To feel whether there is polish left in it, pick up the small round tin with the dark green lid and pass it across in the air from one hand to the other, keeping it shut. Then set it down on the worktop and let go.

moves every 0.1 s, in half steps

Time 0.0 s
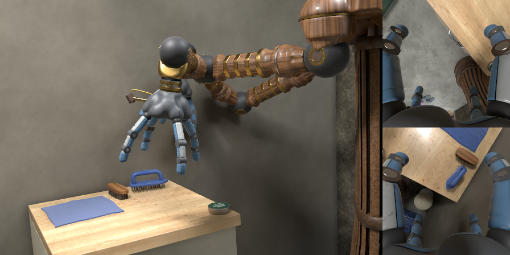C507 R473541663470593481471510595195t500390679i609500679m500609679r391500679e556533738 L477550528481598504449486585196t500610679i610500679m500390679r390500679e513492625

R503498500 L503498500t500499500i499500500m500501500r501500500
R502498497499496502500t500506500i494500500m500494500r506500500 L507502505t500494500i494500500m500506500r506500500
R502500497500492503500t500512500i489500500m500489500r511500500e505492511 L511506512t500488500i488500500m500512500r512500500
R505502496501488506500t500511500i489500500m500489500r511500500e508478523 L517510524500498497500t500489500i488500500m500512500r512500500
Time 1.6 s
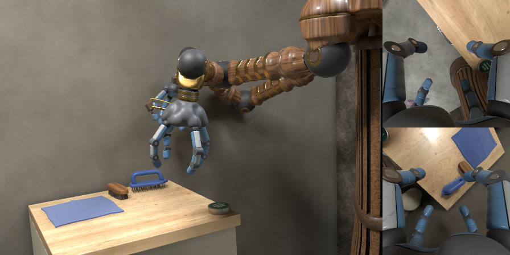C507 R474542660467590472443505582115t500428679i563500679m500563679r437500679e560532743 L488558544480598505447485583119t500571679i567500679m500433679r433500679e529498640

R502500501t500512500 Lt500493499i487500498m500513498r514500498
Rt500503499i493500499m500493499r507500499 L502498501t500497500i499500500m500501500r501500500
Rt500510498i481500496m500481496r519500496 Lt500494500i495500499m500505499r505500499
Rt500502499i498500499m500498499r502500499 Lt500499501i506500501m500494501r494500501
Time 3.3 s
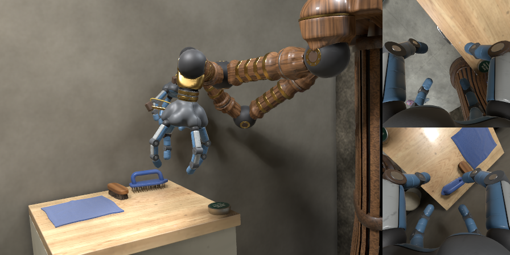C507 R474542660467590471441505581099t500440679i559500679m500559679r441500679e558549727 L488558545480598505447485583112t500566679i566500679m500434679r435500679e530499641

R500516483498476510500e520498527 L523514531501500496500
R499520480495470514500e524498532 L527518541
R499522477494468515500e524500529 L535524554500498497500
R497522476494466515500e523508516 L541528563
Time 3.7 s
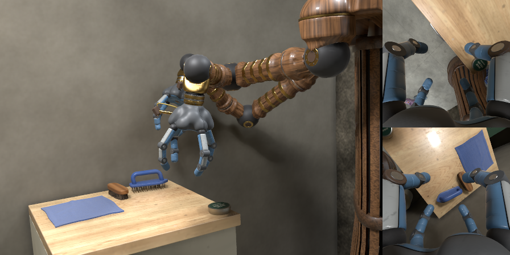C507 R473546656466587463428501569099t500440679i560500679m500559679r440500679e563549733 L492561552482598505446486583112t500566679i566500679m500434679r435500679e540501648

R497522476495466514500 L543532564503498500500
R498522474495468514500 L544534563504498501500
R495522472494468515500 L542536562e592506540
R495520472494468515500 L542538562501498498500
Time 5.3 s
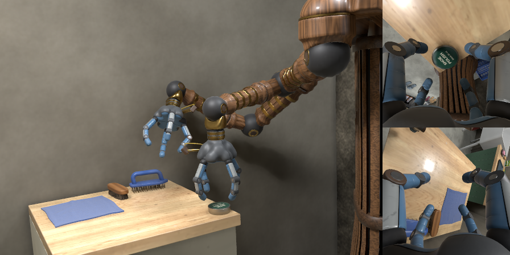C507 R470562635484570430405471492099t500440679i560500679m500559679r440500679e565558725 L517596592500600500441500580112t500566679i566500679m500434679r435500679e591510664

hold
hold
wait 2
R501498496 L501500496
R502498494 L502498494
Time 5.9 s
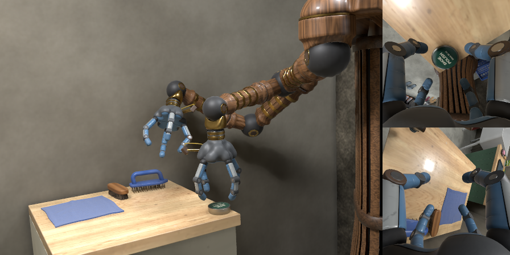C507 R470561635484570430405471492099t500440679i560500679m500559679r440500679e565558725 L517596592500600500441500580112t500566679i566500679m500434679r435500679e591510664

hold
hold
L501500498
hold
L502506497t500499500i499500500m500501500r501500500
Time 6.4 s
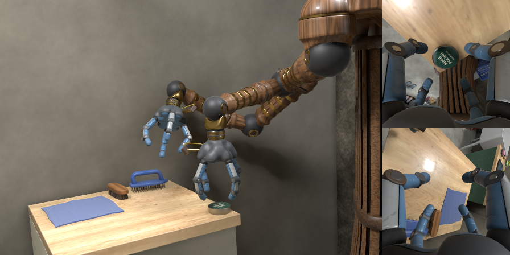C507 R470561635484570430405471492099t500440679i560500679m500559679r440500679e565558725 L517596592500600500441500580112t500566679i566500679m500434679r435500679e591510664

R502498497 L502514497t500495499i493500499m500507499r507500499
L502528497t500497500i498500500m500502500r503500500
L502540494t500496499i496500499m500504499r504500499
L502542494t500492499i490500499m500510499r510500499
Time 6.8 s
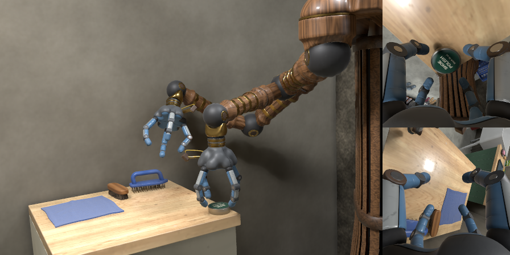C507 R470561635484570430405471492099t500440679i560500679m500559679r440500679e565558725 L517601591500600500441500580105t500562679i562500679m500438679r439500679e591514663

L503538495t500495500i495500500m500505500r504500500
L502530497t500496499i494500499m500506499r506500499
L501520498t500501501i502500501m500498501r498500501
L501512498i502500501
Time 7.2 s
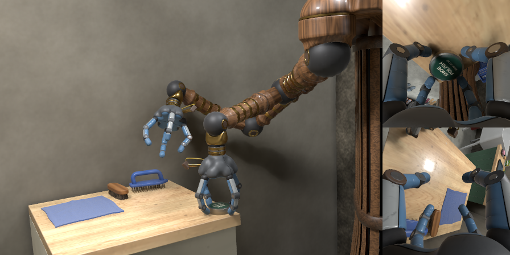C507 R470561635484570430405471492099t500440679i560500679m500559679r440500679e565558725 L517609591500600500441500580094t500557679i556500678m500444678r444500678e591518662

Li502500501m500498501
hold
Lt500496500i497500500m500503500r503500500
L501500498501498498500t500491500i491500500m500509500r509500500
Lt500488500i488500500m500512500r512500500
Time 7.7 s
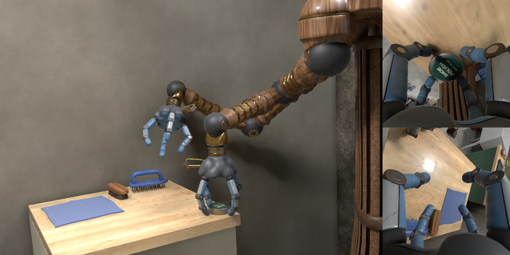C507 R470561635484570430405471492099t500440679i560500679m500559679r440500679e565558725 L517609591500600500440500580088t500553679i554500679m500446679r446500679e591518662

Lt500496499i494500499m500506499r506500499
Lt500490497i486500496m500513496r513500496
Lt500486495i480500493m500519493r519500493
Lt500485495i479500493m500520493r520500493
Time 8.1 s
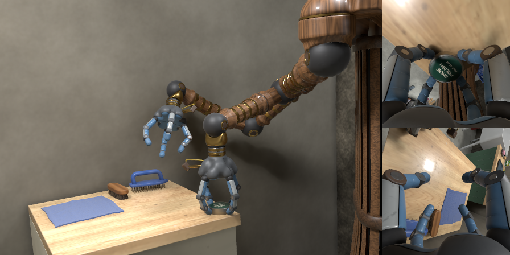C507 R470561635484570430405471492099t500440679i560500679m500559679r440500679e565558725 L518609591501600500440500580074t500546678i547500678m500453678r454500678e590518662

hold
hold
R503498495 L500484497
R503498492 L500470497
R504498488497500500500 L497456498503500502500
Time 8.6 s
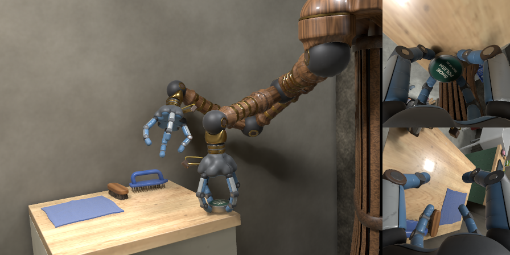C507 R470561634484570430405471492099t500440679i560500679m500559679r440500679e565559725 L517606591501600500440500580073t500546678i547500678m500454678r454500678e590516662

R504498483 L491444496507500505500
R507498480497500500500 L477430494514498508500
R506498477496500502500 L463424491524498512500
R504500473496500502500 L446428489527498514500
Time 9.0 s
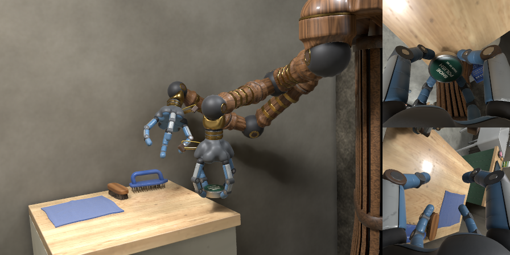C507 R471561631484568428405470493099t500440679i560500679m500559679r440500679e565560723 L512592591494599511440488579073t500546678i547500678m500454678r454500678e581508663

R506500470494500501500 L438438488527496514500
R507500466494500501500 L429448489527496514500
R508500464494500501500e500508490 L425456489528498515500
R508502464493500503500 L419462490528498515500
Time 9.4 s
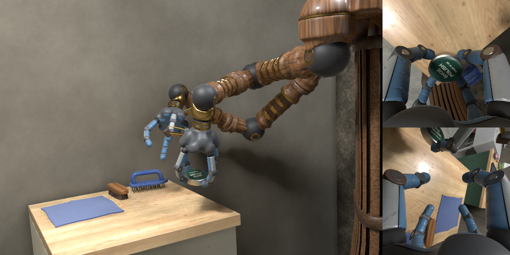C507 R472561624483565426405469494099t500440679i560500679m500559679r440500679e566563720 L496580590483594530441466573073t500546678i547500678m500454678r454500678e559500658

R505504465493500503500 L419470487527496514500e390444452
R504504463493500503500 L424476490525496513500e394430450
R504506463494500501500 L434482490524498512500e416450453
R505508465494500501500 L445486491518498510500
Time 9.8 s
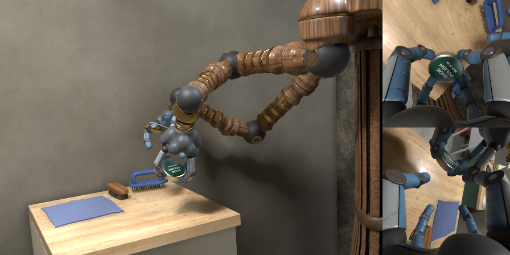C507 R473562617482561423406467496099t500440679i560500679m500559679r440500679e566566717 L481575589476586545443450565073t500546678i547500678m500454678r454500678e538489647

R503510465493500503500 L456490493514498508500
R501510471493500503500 L468494497511498508500e464484472
R501510478494500501500 L478496497508498506500e472478478
R502508484 L490496498e485488487
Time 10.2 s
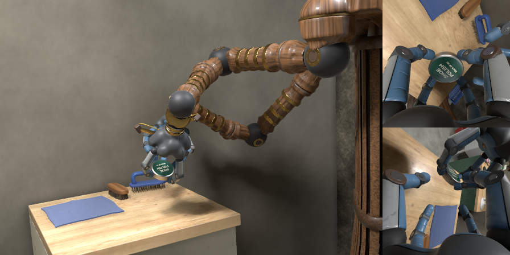C507 R472565610482558420406466497099t500440679i560500679m500559679r440500679e567568713 L471573588470579553445440558073t500546678i547500678m500453678r454500678e530485641

R501506488497500500500 Le497496498
R502502494
hold
hold
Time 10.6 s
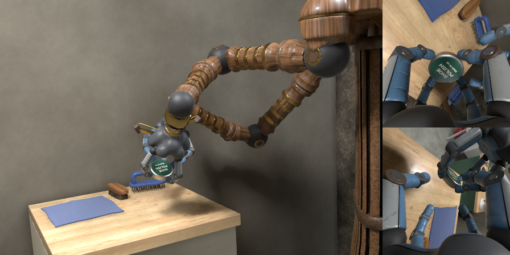C507 R472566609482556420406466497099t500440679i560500679m500559679r440500679e568569712 L470573588470579554445440558073t500546678i547500678m500453678r454500678e529484641

R501498498
hold
hold
R503498500 L503498500
hold
hold
R503498500 L503498500
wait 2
R500504490
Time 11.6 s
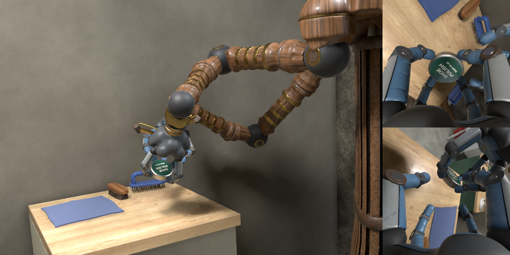C507 R472566609482557420406466497099t500440679i560500679m500559679r440500679e568569712 L470573588470579554445440558073t500546678i547500678m500453678r454500678e530484641

R498512479
R495520465
R494522457
R496520451
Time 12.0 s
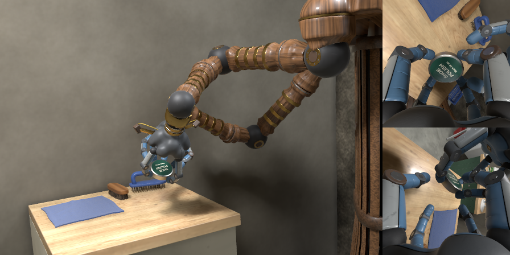C507 R471569603482557419406466497099t500440679i560500679m500559679r440500679e566570709 L470573588470579553445440558073t500546678i547500678m500453678r454500678e530484641

R497518452t500503500i497500500m500497500r503500500
R499512456t500502500e487496484
R500504461t500504499i494500499m500494499r506500499e486494488
R502500472t500501500i499500500m500499500r501500500
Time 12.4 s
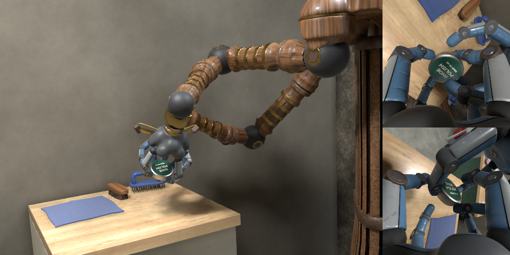C507 R470573592482557420406466497094t500443679i556500679m500556679r444500679e563569704 L470573588470579554445440558073t500546678i547500678m500453678r454500678e530484641

R504500481t500504499i495500499m500495499r505500499
R504498488t500501500i499500500m500499500r501500500 Li480501493m501519494
Rt500502500i497500500m500497500r503500500
Rt500500501i501500501m500501501r499500501
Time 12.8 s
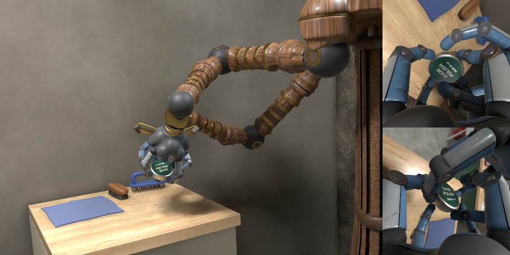C507 R470573589482557420406466497088t500446679i553500679m500553679r447500679e563569703 L470573588470579554445440558073t500546678i547500678m500454678r454500678e530484641

Rt500501500i498500500m500498500r502500500
Rt500507500i495500500m500495500r505500500
Rt500505500
Rt500504500i495500500m500495500r505500500
Rt500504500i495500500m500495500r505500500
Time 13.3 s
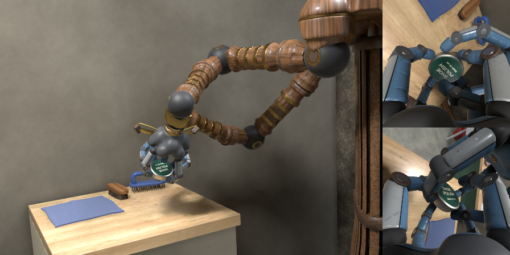C507 R470573590482557420406466497078t500451679i549500679m500549679r451500679e563569703 L470573588470579554445440558073t500546678i547500678m500454678r454500678e530484641

Rt500502499i497500499m500497499r503500499
Rt500503499i497500499m500496499r503500499
Rt500504499i497500499m500495499r503500499
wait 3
Ri499500500r501500500 Lt500490497i485500495m500515496r514500496
Lt500497499i495500499m500505499r505500499
Lt500501500i501500500m500499500r499500500
Lt500501500i501500500r499500500
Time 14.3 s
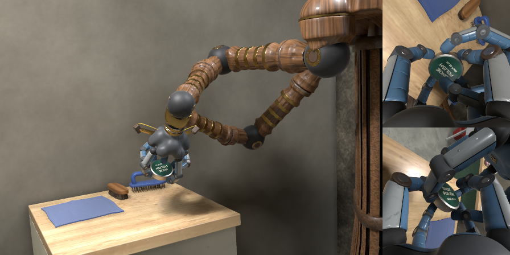C507 R470573590482557420406466497075t500452679i543500678m500547679r457500678e563569703 L470573588470579554445440558076t500548678i548500678m500452678r453500678e530484641

Lt500502500i501500500m500499500r498500500
Lt500502500i502500500m500498500r498500500
Lt500505500i504500500m500495500r495500500
Li505500500m500495500
Lt500503500i503500500r496500500
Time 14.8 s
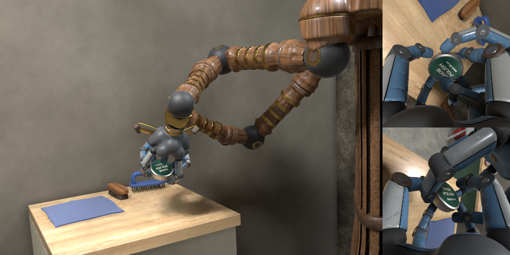C507 R470573590482557420406466497075t500452679i543500678m500547679r457500678e563569703 L470573588470579554445440558086t500552679i552500679m500448678r448500678e530484641

hold
R502498501 Lt500503500i503500500m500497500r496500500
R500502503 L506492495t500503500
R498508506 L508486489
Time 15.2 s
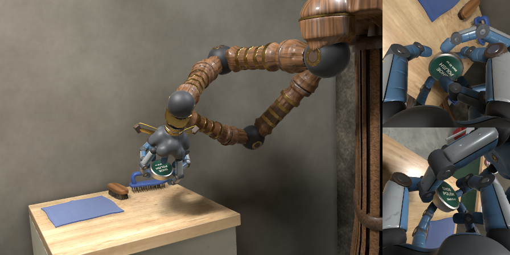C507 R470573590482557420406466497075t500452679i543500678m500547679r457500678e563569703 L470573588470579554445440558091t500555679i555500679m500445679r445500678e530484641

R497512508 L510480482t500501500e484472484
R496516509 L513476478e479448478
R494522513501504498500 L519470469498500499500e482454480
R492528514505508493500 L524468463495500497500e485456480
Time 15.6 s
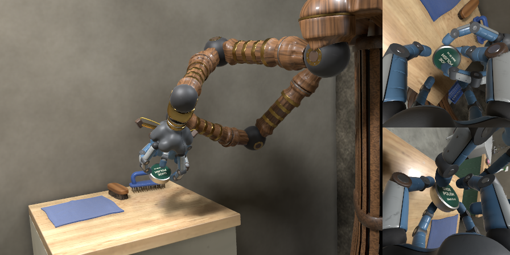C507 R469577592481557420406467498075t500452679i543500678m500547679r457500678e564570703 L473567583470579553445440558093t500556679i556500679m500444679r443500678e526476638

R491528513510514490500 L529468455492500494500e484450477
R490528510513520485500 L534470445487502494500e487468481
R491528506515524482500 L535476439486502492500e485496482
R492530504515524482500 L535484439487500491500e485508487
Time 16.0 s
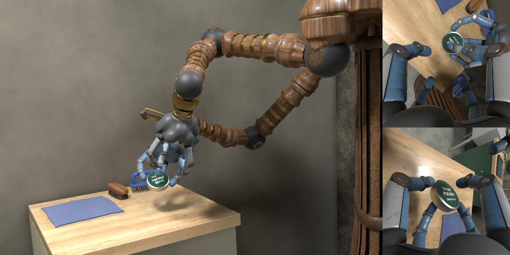C507 R466584595478566428403477509075t500452679i543500678m500547679r457500678e563569703 L480562571473584547443447563093t500556679i556500679m500444679r443500678e523469633

R493530500515524482500 L532490444489500492500
R494532498515524482500 L528496449490500493500
R492530494515522482500 L525500457493500495500
R490530493515522482500 L521502466495500497500
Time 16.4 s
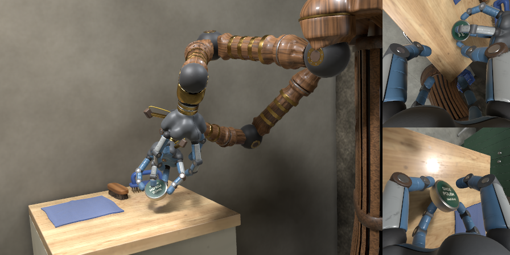C507 R464592595477576440404489524075t500452679i543500678m500547679r457500678e559567699 L486561560477588541441454566093t500556679i556500679m500444679r443500678e519471630

R492528490514524483500 L516500474e485496482
R495528487514522483500 L513500482e489482485
R498522486512518486500 Le494486488
R498514489510514490500
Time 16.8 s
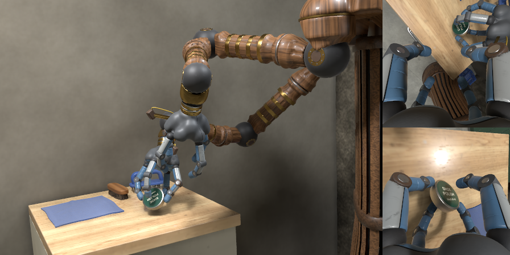C507 R462599593478585452408498539075t500452679i543500678m500547679r457500678e553564694 L488561556478589540440455566093t500556679i556500679m500444679r443500678e517469626

R502514497506506495500
R502516504504502498500
R504514508506500499500
R506508509507500497500
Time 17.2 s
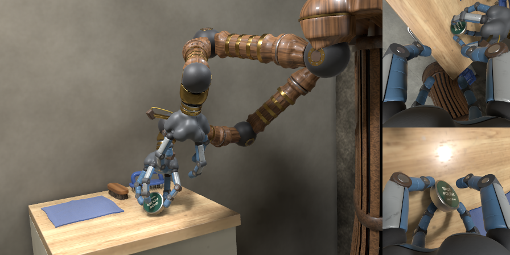C507 R462603593480588456409500541075t500452679i543500678m500547679r457500678e552563692 L488561556478589540440456567093t500556679i556500679m500444679r443500678e517469627

R508504510508500496500m501495498
R509504511511500495500
R508506510512500496500e481480499
R508506510513500495500
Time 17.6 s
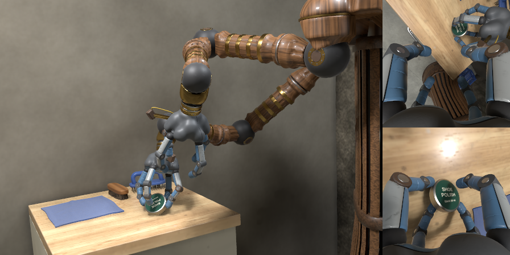C507 R463604595482591463409499542075t500452679i543500678m501547678r457500678e550561692 L488561556478589540440456567093t500556679i556500679m500444679r443500678e517469627

R506506509512500494500
R504504508511500495500
R505504506508500496500
R505502503507500497500
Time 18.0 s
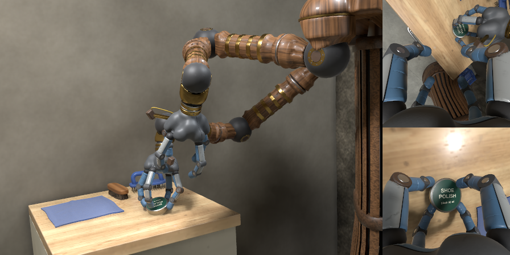C507 R464606597486594470409500542075t500452679i543500678m501547678r457500678e547558690 L488561556478589540440456567093t500556679i556500679m500444679r443500678e517469627

hold
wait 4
R503498502 L504498501
hold
L503498502
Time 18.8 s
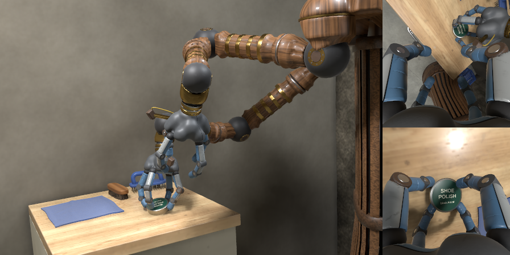C507 R464606597486595472409499542075t500452679i543500678m501547678r457500678e547557690 L489561556478589540440456567093t500556679i556500679m500444679r443500678e517469627

hold
hold
R503498502503500500500t500503499m499496499
R502498504504500498500t500501500m500499500
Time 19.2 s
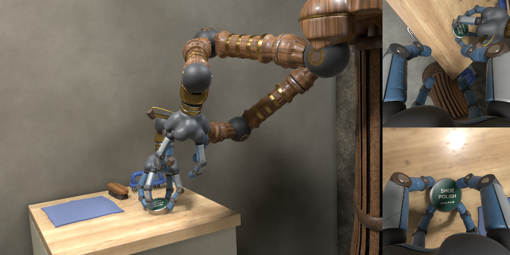C507 R464606598487595472409499542075t500452679i543500678m501547678r457500678e547557690 L489561556478589540440456567093t500556679i556500679m500444679r443500678e517469627

R502498504505500496500t500499500i501500500m500501500r499500500
R505498503505500496500t500498500i502500500m500501500
R505498503506500499500t500498500i503500500m500502500r498500500
R505494503506500499500t500501500i501500500m500499500r500500499
